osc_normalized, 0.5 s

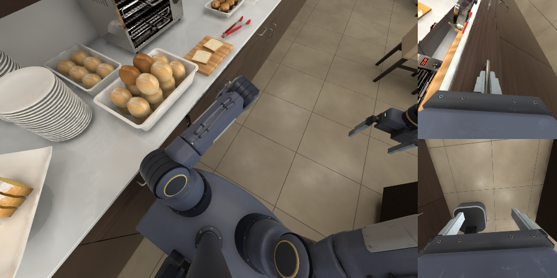R 505 -304 303, 0 0 -100, 0 -100 0, 110. L 701 322 54, 84 50 -22, 1 -41 -91, 10. Camera 28 34 772, 38 24 -89, 53 -85 0

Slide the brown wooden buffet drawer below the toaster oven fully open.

[-0.002, -0.007, -0.003, 0.000, 0.000, -0.001, -1.00, 0.005, -0.585, 0.008, 0.000, 0.000, -0.001, 1.00]
